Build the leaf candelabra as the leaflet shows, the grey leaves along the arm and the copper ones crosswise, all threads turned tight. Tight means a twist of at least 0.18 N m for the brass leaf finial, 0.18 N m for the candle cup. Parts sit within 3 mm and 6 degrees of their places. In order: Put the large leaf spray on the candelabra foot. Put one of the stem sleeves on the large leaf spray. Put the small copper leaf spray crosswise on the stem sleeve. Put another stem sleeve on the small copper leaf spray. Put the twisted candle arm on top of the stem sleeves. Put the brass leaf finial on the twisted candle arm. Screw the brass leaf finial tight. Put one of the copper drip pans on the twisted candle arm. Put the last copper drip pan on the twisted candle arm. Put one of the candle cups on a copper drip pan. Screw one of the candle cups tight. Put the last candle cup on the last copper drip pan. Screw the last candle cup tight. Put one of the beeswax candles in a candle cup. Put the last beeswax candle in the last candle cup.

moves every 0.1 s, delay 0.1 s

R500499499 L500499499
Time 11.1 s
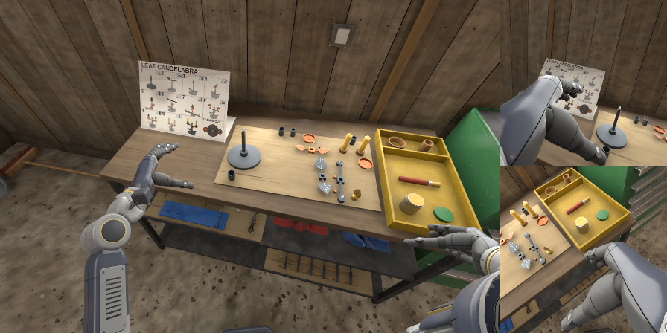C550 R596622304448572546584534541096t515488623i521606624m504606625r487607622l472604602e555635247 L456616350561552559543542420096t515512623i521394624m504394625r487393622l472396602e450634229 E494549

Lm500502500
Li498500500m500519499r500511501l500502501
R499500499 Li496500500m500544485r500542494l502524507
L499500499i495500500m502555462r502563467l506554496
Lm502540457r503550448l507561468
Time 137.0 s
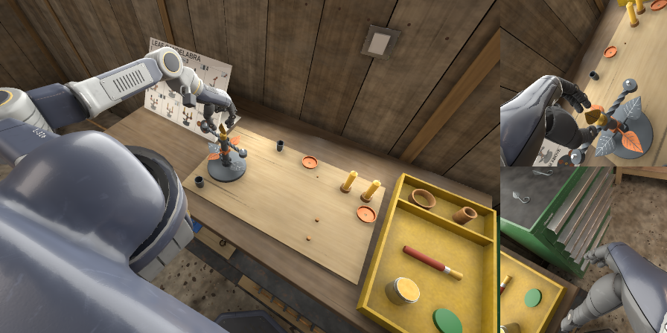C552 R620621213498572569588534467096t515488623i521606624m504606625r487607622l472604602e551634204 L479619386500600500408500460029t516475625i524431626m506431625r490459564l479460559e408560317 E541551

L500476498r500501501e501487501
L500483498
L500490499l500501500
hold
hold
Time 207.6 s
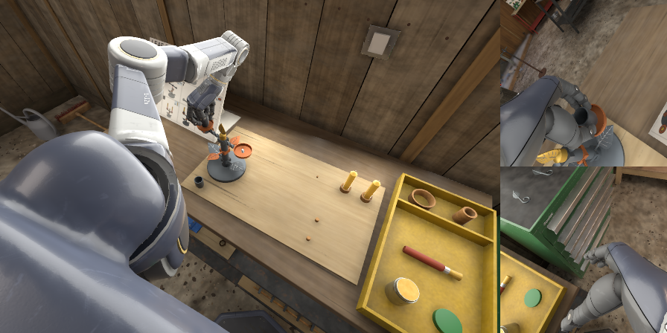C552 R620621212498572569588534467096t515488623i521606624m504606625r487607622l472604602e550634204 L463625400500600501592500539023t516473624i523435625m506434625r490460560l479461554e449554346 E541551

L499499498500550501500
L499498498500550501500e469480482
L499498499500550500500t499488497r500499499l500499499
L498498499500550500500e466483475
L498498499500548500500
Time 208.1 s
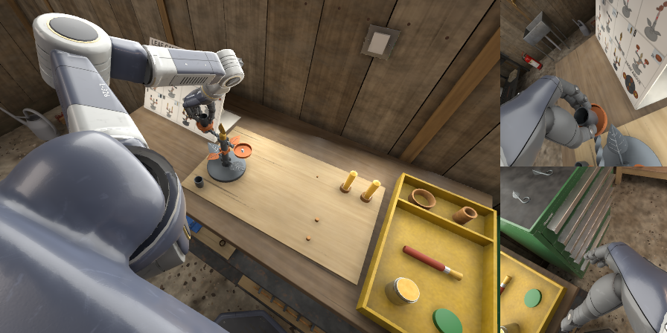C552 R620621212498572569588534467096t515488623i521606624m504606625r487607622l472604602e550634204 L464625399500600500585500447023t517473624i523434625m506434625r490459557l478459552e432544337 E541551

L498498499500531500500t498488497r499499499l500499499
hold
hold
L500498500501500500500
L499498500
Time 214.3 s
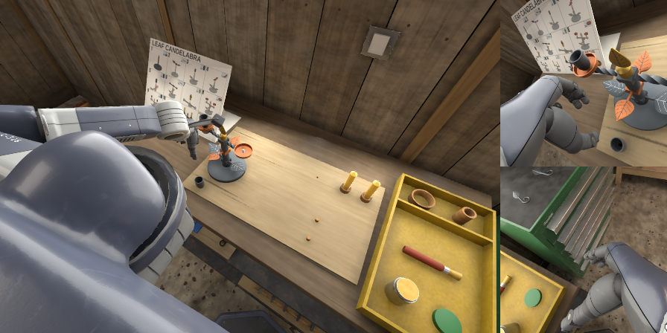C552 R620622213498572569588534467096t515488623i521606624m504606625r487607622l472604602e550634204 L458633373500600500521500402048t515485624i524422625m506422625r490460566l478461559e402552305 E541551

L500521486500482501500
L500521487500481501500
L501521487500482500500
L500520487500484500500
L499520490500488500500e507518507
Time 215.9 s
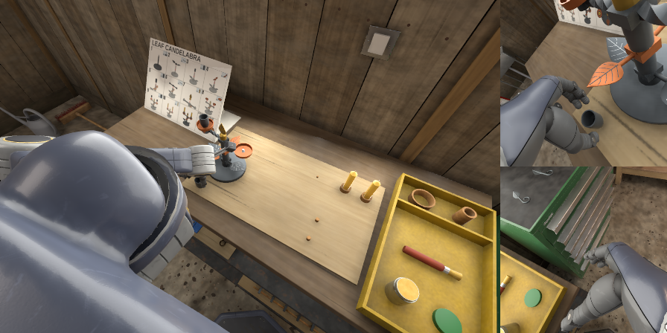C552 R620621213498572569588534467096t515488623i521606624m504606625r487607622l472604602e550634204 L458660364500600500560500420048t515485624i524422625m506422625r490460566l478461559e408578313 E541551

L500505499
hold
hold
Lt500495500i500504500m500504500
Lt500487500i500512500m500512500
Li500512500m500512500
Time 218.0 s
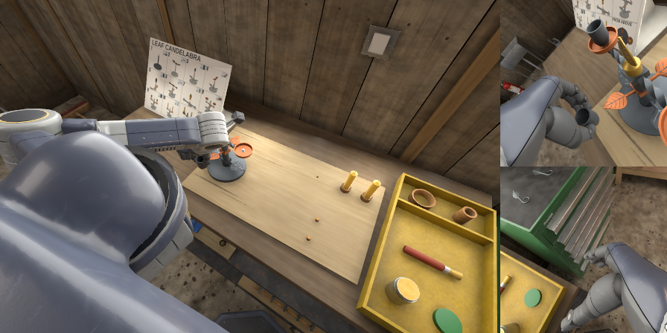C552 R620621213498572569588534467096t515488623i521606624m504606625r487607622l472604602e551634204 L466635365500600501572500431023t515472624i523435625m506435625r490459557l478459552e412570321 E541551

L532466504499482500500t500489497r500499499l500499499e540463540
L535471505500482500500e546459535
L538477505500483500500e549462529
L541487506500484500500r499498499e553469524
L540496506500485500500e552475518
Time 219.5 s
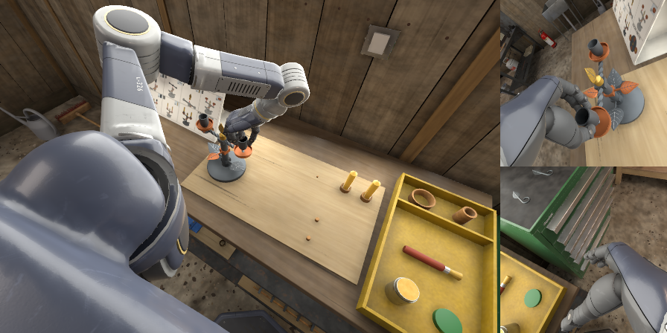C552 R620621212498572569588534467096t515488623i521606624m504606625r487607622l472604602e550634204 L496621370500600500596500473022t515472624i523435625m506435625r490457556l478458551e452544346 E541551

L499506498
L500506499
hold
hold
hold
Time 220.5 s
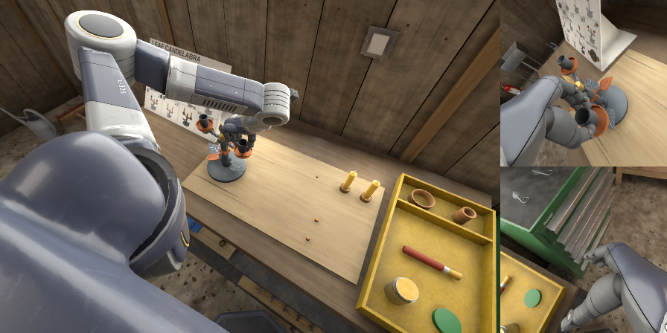C552 R620622213498572569588534467096t515488623i521606624m504606625r487607622l472604602e550634204 L496624370500600500562500421022t515472624i523435625m506435625r490457556l478458551e443545343 E541551

L500500499500552500500e452498471
L500500499500553500500
L500500499501551499500
L500500499500542499500
L500500499500534499500e482495480
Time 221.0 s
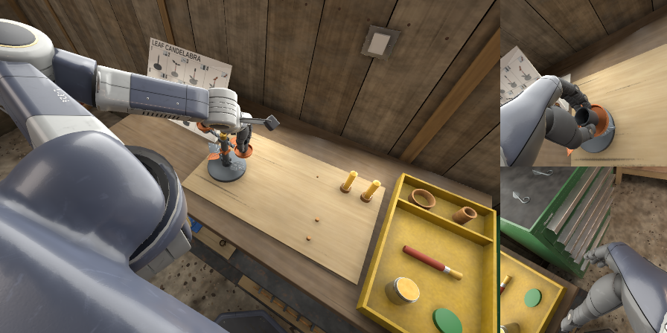C552 R620621213498572569588534467096t515488623i521606624m504606625r487607622l472604602e551634204 L496624370499600500470500405022t515472624i523435625m506435625r490457556l478458551e420541328 E541551

L500500499500530499500e489498486
L500500499500528500500e491501490
L500500499500526500500
L500500499500525499500
L500500500500525500500
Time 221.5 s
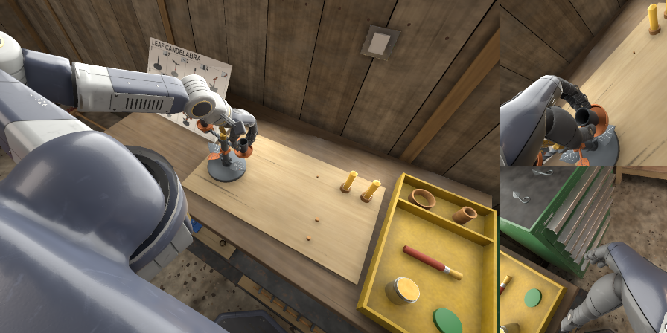C552 R620621213498572569588534467096t515488623i521606624m504606625r487607622l472604602e551634204 L496624370499600500425499434022t515472624i523435625m506435625r490457556l478458551e414539321 E541551

L500500499500527500500e490533498
L500500499500532500500i500504500m500505498
L500500499500536500500
L500500499500540500500e510531514
L500500499500547500500
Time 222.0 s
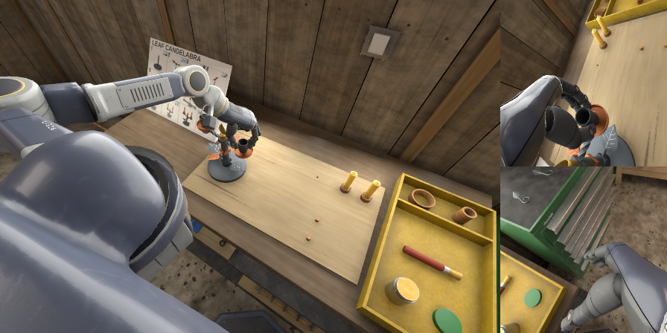C552 R620621213498572569588534467096t515488623i521606624m504606625r487607622l472604602e550634204 L496624370500600500401500487022t516473624i524435626m506435624r490457556l478458551e411557321 E541551

L501500499500552500500e531517531
L501500499500553500500
L500500498500553501500e542500533
L500500498500553501500t498489497i499504498
L500499498500543501500e538494523
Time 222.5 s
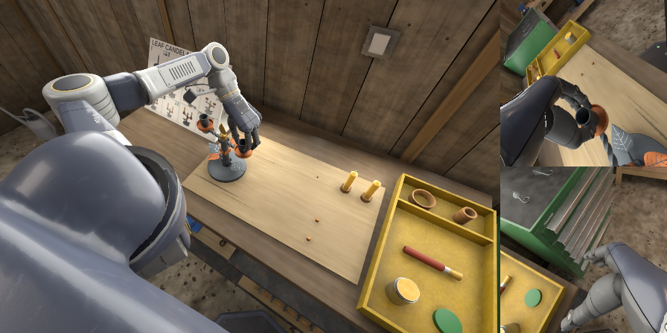C552 R620621213498572569588534467096t515488623i521606624m504606625r487607622l472604602e551634204 L496624370501600500434501575022t516473624i524435626m506435624r490457556l478458551e427565336 E541551

L500499498500522501500
hold
L500499498
hold
Lt499494499i500502500m500503499
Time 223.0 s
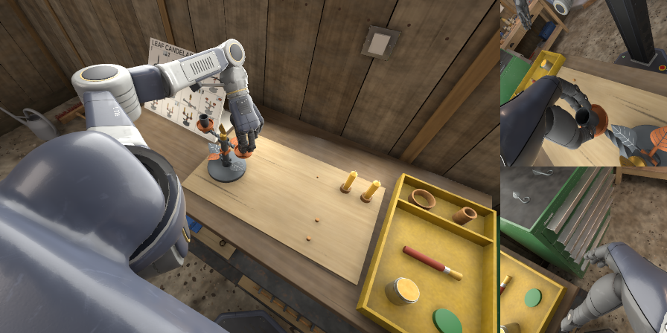C552 R620621212498572569588534467096t515488623i521606624m504606625r487607622l472604602e550634204 L496624370501600500458501591022t515473624i524435625m506435624r490457556l478458551e437564342 E541551

Lt500499500i500501500m500501500
Lt500501500i500499500m500499500
Lt500502500i500497500m500497500
L500500499t500503500i500496500m500496500
Lt500506500i500493500m500492500r500501502l500501501
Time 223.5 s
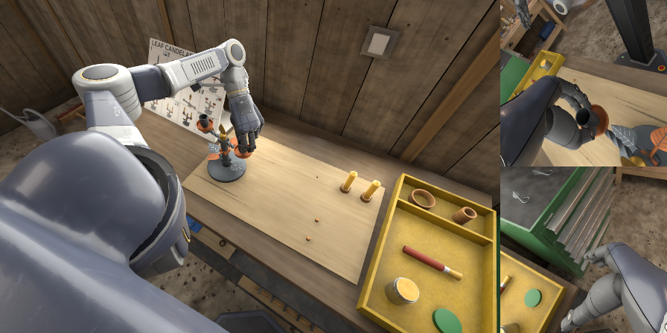C552 R620621212498572569588534467096t515488623i521606624m504606625r487607622l472604602e550634204 L496624370500600500458500591027t516476624i524433625m506433624r490457556l478458551e437564342 E541551

Lt500506500i500494500m500493500r500502504l500502504
Lt499504500i500495500r501503505l501503504
Lm500497501r500501506l501501505
Lr500500504
Lr500499503l501500503
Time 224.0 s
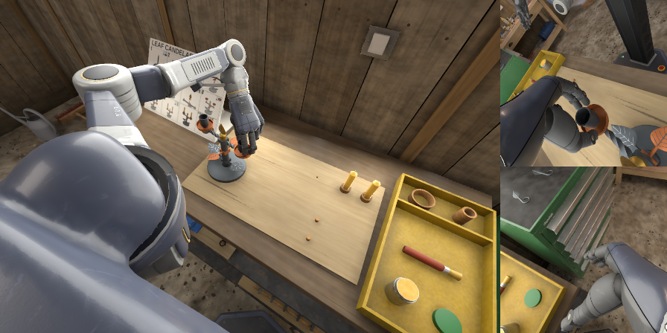C552 R620621212498572569588534467096t515488623i521606624m504606625r487607622l472604602e550634204 L496624370500600500458500591041t515481624i524425625m506425625r490459562l478461556e437564342 E541551

Lr500500502l500500502e500509499
Lr500500502l500500502e501516499
L500500499501498500500e499514498
L499500499501492500500r500501501e494509496
L499500498500483500500r500501501
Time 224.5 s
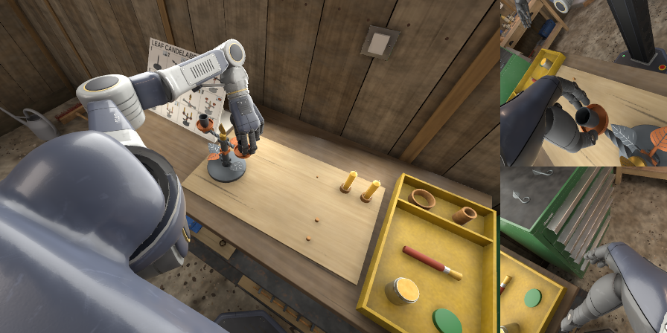C552 R620621212498572569588534467096t515488623i521606624m504606625r487607622l472604602e550634204 L496624370500600500456500590042t515482624i524425625m506425625r490459565l478461559e436568341 E541551

L499500498500467500500
L499500498500454500500e463507474
L499499499500449500500
L500499499501448500500e463502467
L501499499501448500500
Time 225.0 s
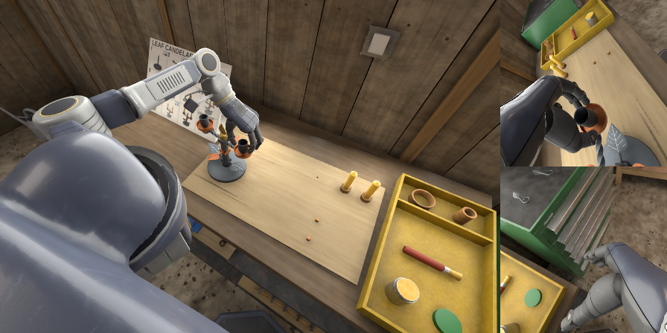C552 R620621212498572569588534467096t515488623i521606624m504606625r487607622l472604602e550634204 L496625370499600500406499535042t515482624i524425625m506425625r490460566l478461559e421572330 E541551

L500498498500449499500e472490470
L500498498501456499500e480479479
L500500499501463500500e489469490
L500500499500466500500
L500499498500468499500
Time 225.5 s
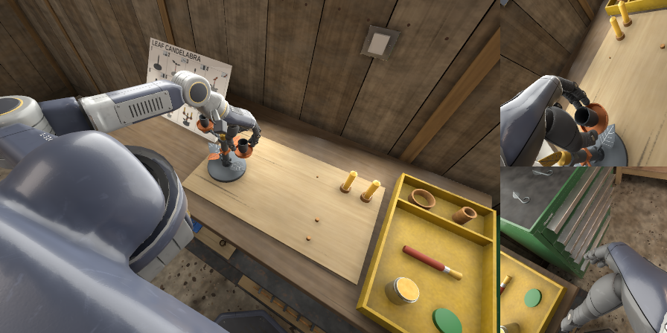C552 R620622213498572569588534467096t515488623i521606624m504606625r487607622l472604602e550634204 L496625370499600500412499453042t515482624i524425625m506425625r490460566l478461559e409564318 E541551

L500499498501469499500
L500499498500468500500
L500500498500465500500
L500499500501461500500e515515518
L500499500501457500500e523515526
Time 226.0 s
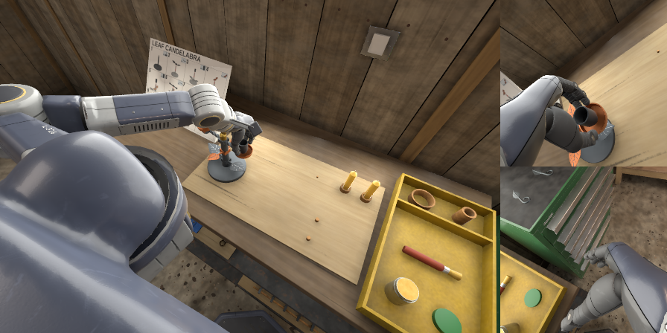C552 R620622213498572569588534467096t515488623i521606624m504606625r487607622l472604602e550634204 L496625369500600500457499410042t515482624i524425625m506425625r490460566l478461559e410560320 E541551

L500499500500452500500e534514534
L500499500500449500500
L500499499500448501500e547516535
L500500498499447501500e551502533
L500501498499447501500e549483529
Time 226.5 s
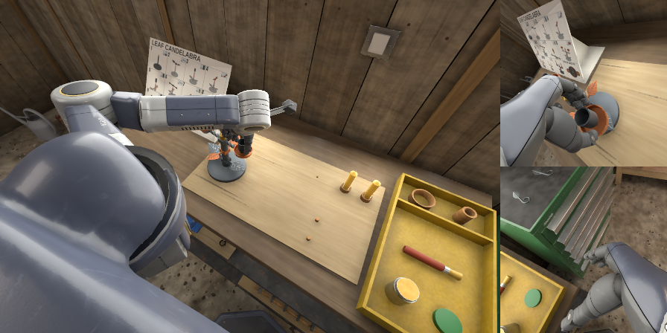C552 R620621213498572569588534467096t515488623i521606624m504606625r487607622l472604602e550634204 L496625370501600500547500412042t515482624i524425625m506425625r490460566l478461559e428568336 E541551

L499500498500448501500e546471523
Re500500500 L499498498500448501500e543466517
L499499498499447501500e538466511
L500499498499447500500e533469506
L500498499499454500500e527475503
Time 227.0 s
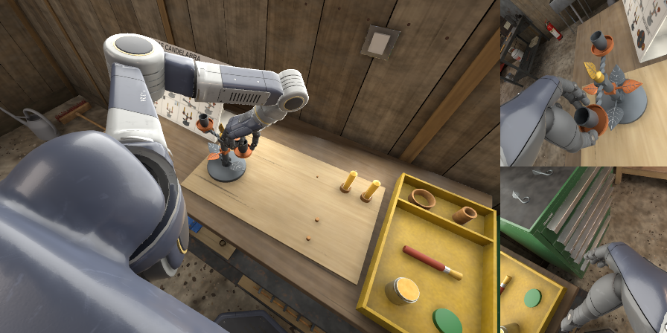C552 R620621212498572569588534467096t515488623i521606624m504606625r487607622l472604602e550634204 L496625369500600501600500492042t515482624i524425625m506425625r490460566l478461559e451554347 E541551

L500497500499474500500
hold
L499500498
hold
Lt500494500i500505500m500506500
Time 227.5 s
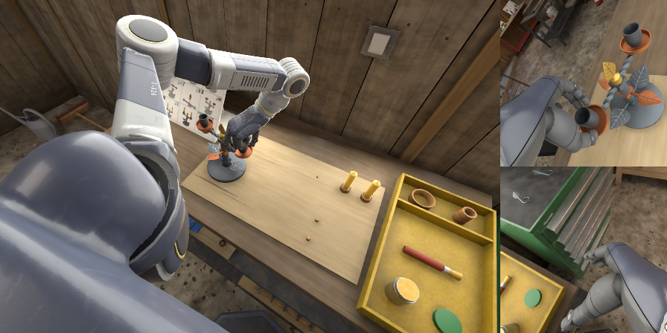C552 R620621212498572569588534467096t515488623i521606624m504606625r487607622l472604602e550634204 L496625369499600500597501525042t515482624i524425625m506425625r490460566l478461559e458548348 E541551

Lt500488500i500511500m500512500
Lt500488500i500511500m500512500
Lt500490500i500511500
Lt501498499i499499500m500499499r500500499
Lt501493497i499500498m500501497r500500497l501500498
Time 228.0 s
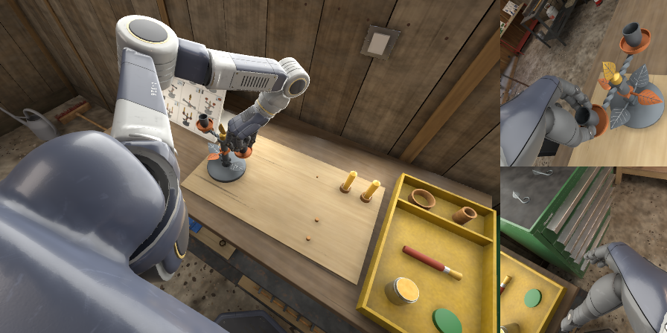C552 R620621212498572569588534467096t515488623i521606624m504606625r487607622l472604602e550634204 L496624369499600500597501524024t515474625i525435626m506435626r490460566l478461559e458548348 E541551

Lt501489496i499502498m500503497
Lr500500497l501500497
L499499499501506500500t501489497i499506499m500506499r500500497e504490499
L499499499500526500500r500500497l501500498e500479496
L499499499500543500500r500500497l500500498e490488496
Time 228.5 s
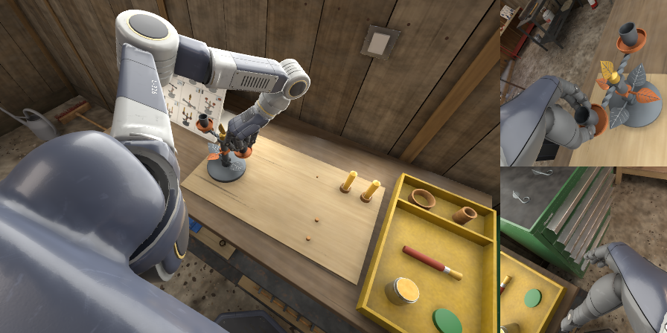C552 R620621212498572569588534467096t515488623i521606624m504606625r487607622l472604602e550634204 L496625369500600500599500515023t515472624i524434625m506435625r490460562l479461556e458546347 E541551

L499499499500550500500m500505499r500500497l500500498e476503496
L499499500500551500500l500500498e469506494
L499499500500551499500e465505490
L500499500500551500500r500499498l500499498e459504486
L500499500500551500500
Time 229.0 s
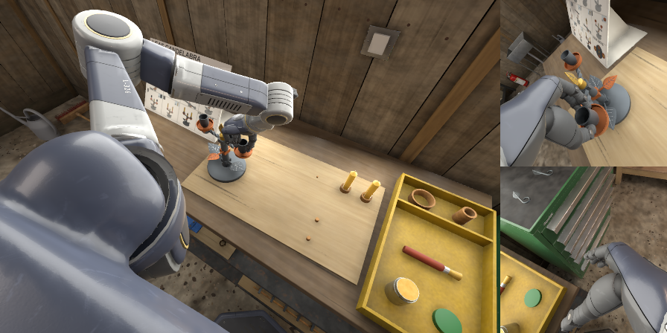C552 R620621212498572569588534467096t515488623i521606624m504606625r487607622l472604602e550634204 L496625370500600500569500428023t516473624i523434625m506435625r490460558l479460553e445545344 E541551

L500499500500550499500e459490475
L500499499500549499500r499499499l500499499
L501499499500548500500e459496469
L501499499501543500500
L501499498500538499500t499488498r500498499
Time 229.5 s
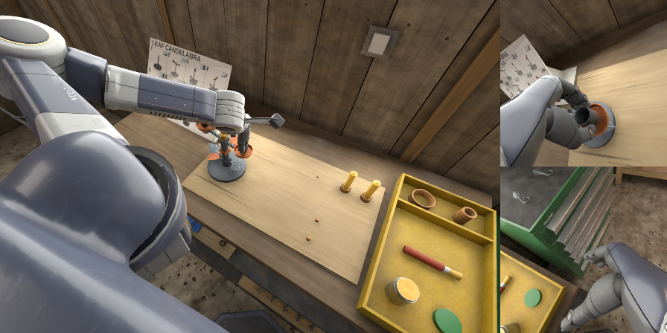C552 R620621213498572569588534467096t515488623i521606624m504606625r487607622l472604602e550634204 L496625370499600500483499402023t515473624i523434625m506435625r490459556l478459551e423542330 E541551

L501499498499534499500e483495481
L501499498500529499500e488498486
L500499498500526499500e492500490
L500499498500525500500e492505493
L500499498500525500500e494508496
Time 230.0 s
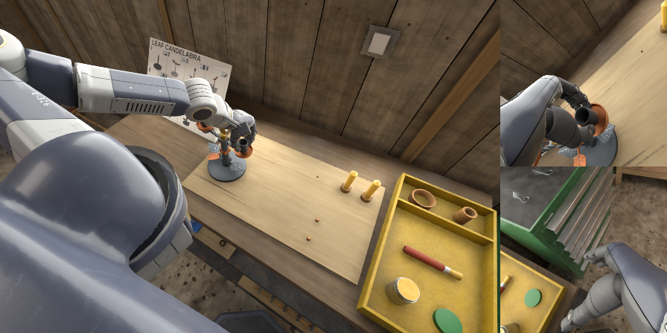C552 R620621213498572569588534467096t515488623i521606624m504606625r487607622l472604602e551634204 L496624370499600499431499427023t514472624i523434625m506435625r490457556l478459551e414539321 E541551

L500499499500525500500
L501499499500526500500
L500499498500528499500e495536501
Re499499501 L500499498500531499500
L501499498501539500500
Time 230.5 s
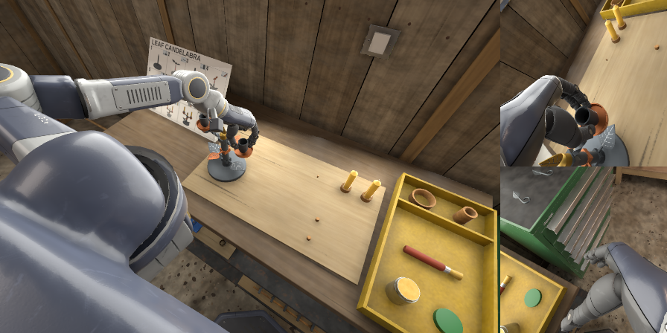C552 R620621213498572569588534467096t515488623i521606624m504606625r487607622l472604602e551634204 L496624370500600500405500469023t514472624i523434625m506435625r490457556l478459551e411551320 E541551

L501499498501546500500
L500499498500550500500e527517528
L500499498500551501500
L500499498500551501500e540502533
L500499498500552501500
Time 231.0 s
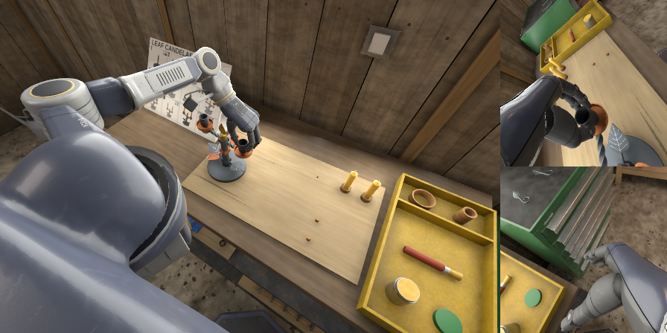C552 R620621212498572569588534467096t515488623i521606624m504606625r487607622l472604602e550634204 L496625370500600500417500555023t514472625i523434625m506435625r490457556l478459551e421565331 E541551

L500499498500552501500e546495528
L500499498500546501500
L500498498500527501500
L499498498501509501500
hold
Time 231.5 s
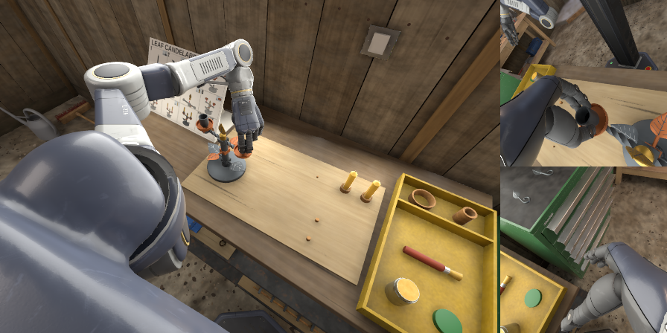C552 R620621212498572569588534467096t515488623i521606624m504606625r487607622l472604602e550634203 L496625369500600499475501597023t515473625i523434625m506435625r490457556l478459551e441564343 E541551

hold
L499499498t500492498i500504499m500503499
Lt500498500i500501500m500501500
Lt500501500i500499500m500499500
Lt500502500i500497500m500497500
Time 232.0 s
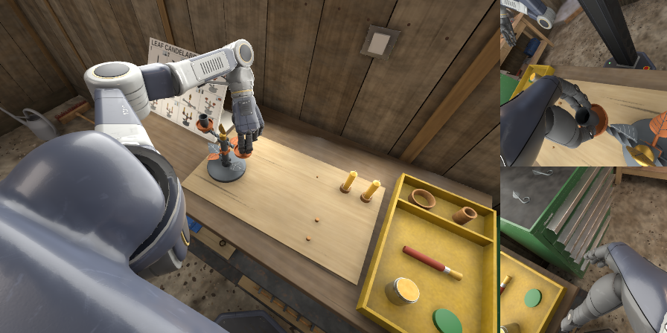C552 R620621212498572569588534467096t515488623i521606624m504606625r487607622l472604602e550634204 L496625369500600500476500597025t514474625i524434625m506435626r490457556l478459551e441564343 E541551

L499499499500500500500t500503500i500496500m500496500
Lt501504500i500495500m500495500
Lt501507499i500493500m500492500r500501502l501502503
Lt501505499i500495500r500502506l501502505
Lr500501505l500501504
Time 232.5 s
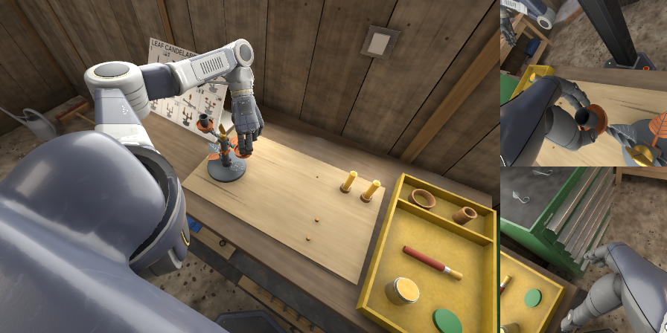C552 R620621212498572569588534467096t515488623i521606624m504606625r487607622l472604602e550634204 L496625370500600500476500597039t515480624i524426625m506427626r490458557l479460553e441563344 E541551

Lr500503504l500500502
Lr500502503l500500502
Lr500501503
Lr500500502e500510499
Lr500500502l501500502e501516499
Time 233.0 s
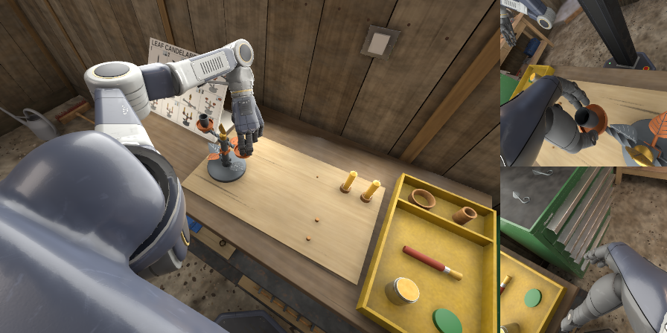C552 R620621212498572569588534467096t515488623i521606624m504606625r487607622l472604602e550634204 L496624370500600500476500597042t515482624i524425625m506424626r490461564l478461557e441563344 E541551

L500499498500494500500r500499502
L499499498500486500500e490500496
L498499498500473500500l500500501
L499499499501459500500
L499499499501452500500
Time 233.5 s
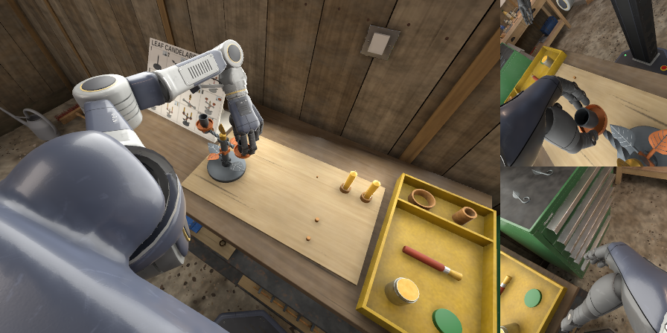C552 R620621212498572569588534467096t515488623i521606624m504606625r487607622l472604602e550634204 L496625369499600500447500585042t515482624i524425625m506424626r490460566l479461559e435568340 E541551

L499499499500450500500
L500499498500450499500e463507467
L500499499501450499500e466499467
L500499499501452499500
L500499498501454499500e477486475
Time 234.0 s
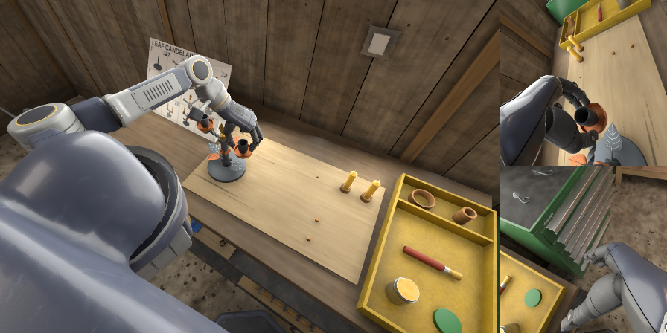C552 R620621212498572569588534467096t515488623i521606624m504606625r487607622l472604602e550634204 L496625370499600500400499506042t515482624i524425625m506424626r490460566l479461559e415572324 E541551

L500499498500459500500
L500499498500465500500
L501500499501468499500e496471497
L500500499500468500500
L500499498499468500500
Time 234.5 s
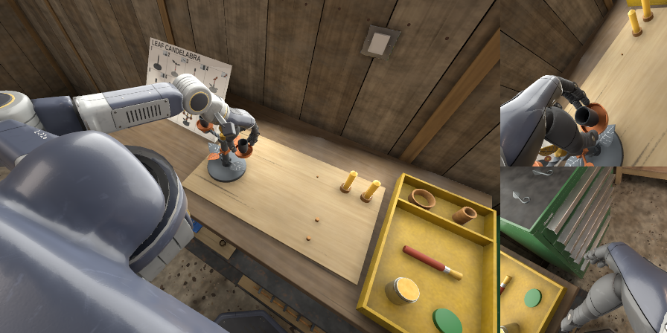C552 R620621213498572569588534467096t515488623i521606624m504606625r487607622l472604602e551634204 L496625370499600500421500439042t515482624i524425625m506424626r490460566l479461559e408561317 E541551

L500499498500468500500
L500500499501465500500
L500499500501459500500
L500498500501454500500e528517530
L500499500500451500500
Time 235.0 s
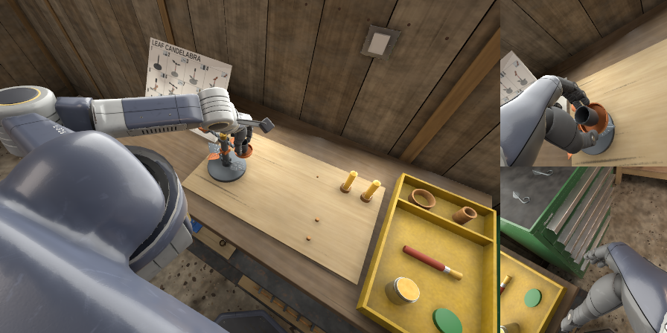C552 R620621213498572569588534467096t515488623i521606624m504606625r487607622l472604602e551634204 L496624370500600500479500402042t515482624i524425625m506424626r490460566l479461559e413562323 E541551

L500499499500450500500e542515535
L500500499500449501500e548512534
L500500498499449501500e547496531
L499500497499450501500e547476527
L499499498500450501500e544465522
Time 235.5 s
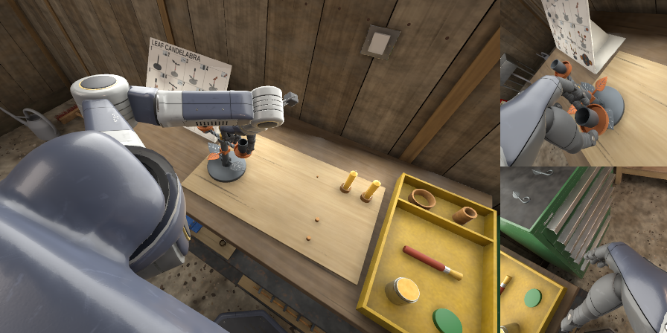C552 R620621213498572569588534467096t515488623i521606624m504606625r487607622l472604602e550634204 L496624369501600500568499426042t515482624i524425625m506424626r490460566l479461559e434568340 E541551

L499499499499450501500e541466515
L499499499499450501500e538466510
L500499498499450500500e532467505
L500498499500456500500e525475502
L500498499500475500500e513486500
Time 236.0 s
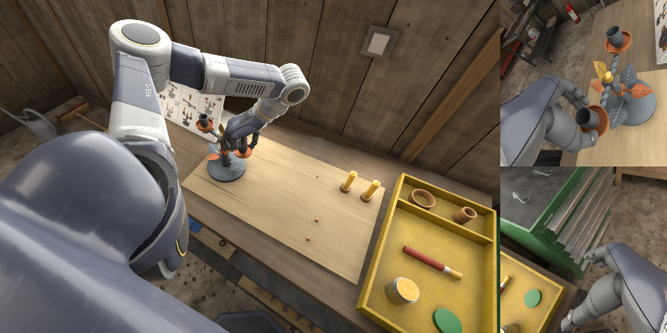C552 R620621212498572569588534467096t515488623i521606624m504606625r487607622l472604602e550634204 L495625369500600500599500511042t515482624i524425625m506424626r490460566l479461559e455549347 E541551

L500498499
hold
hold
Lt500495500i500505500m500506499
Lt500489500i500511500m500512499
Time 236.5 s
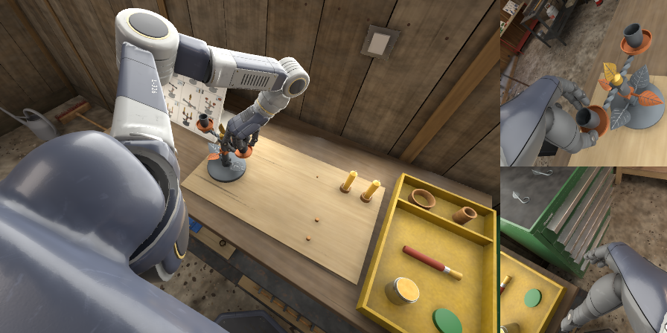C552 R620621212498572569588534467096t515488623i521606624m504606625r487607622l472604602e550634204 L496624369499600500597501525042t515482624i524425625m506425626r490460566l479461559e459546348 E541551

Lt500489500i500511500m500512500
Lt500490500i500511500m500510500
Lt500500499i500499500m500498500
L499500499t500495498i499501498m500499498r500500498l500500499
Lt501489497i499503498m500502498r500500497l501500497
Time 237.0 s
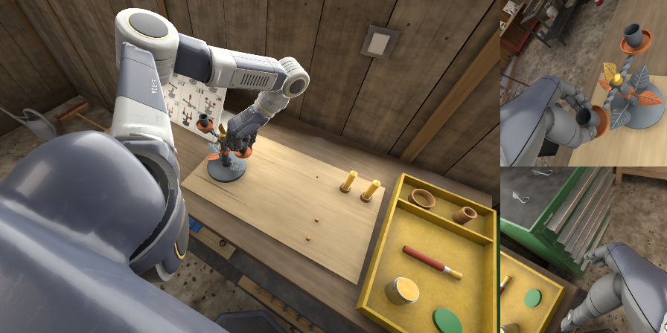C552 R620621212498572569588534467096t515488623i521606624m504606625r487607622l472604602e550634204 L496624369499600500597500525026t515475624i524434626m506435625r490460566l479461559e458546348 E541551

Lr500500497
L499499499500506500500t501489498i499505499m500504499r500500497l501499497e501495499
L499499499500526500500t501489498i499506499m500505499r500500497
L498499499500544500500r500500497l500500498e486493496
L498499499500550500500r500500497l500500498e477502496
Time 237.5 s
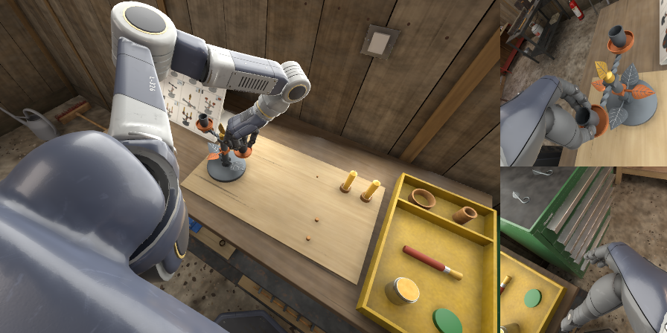C552 R620621212498572569588534467096t515488623i521606624m504606625r487607622l472604602e550634204 L496624369499600500600501498023t515473624i523435625m506436625r490460561l479460555e458543347 E541551

L499500499500550500500t500488497l500500498e470506494
L499500499500551499500r500499497l500499498e466505490
L500499499500551499500
L500500499500551500500
L500500498500551500500r499499499l500499499e453501475
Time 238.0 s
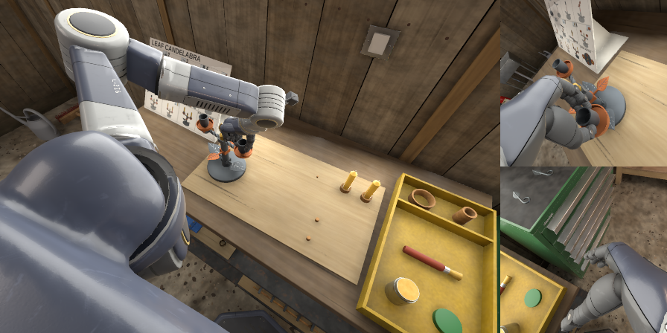C552 R620621212498572569588534467096t515488623i521606624m504606625r487607622l472604602e550634204 L496624370500600500554500416023t516473624i523435625m506436625r490459557l479459552e441544342 E541551

L500499498500551500500
L500499499500549499500
L500500498500543499500t499490497i499507498m500505498r500499499l500500499e470489471
L500500498500538499500e479489476
L500500498499534499500e481499480
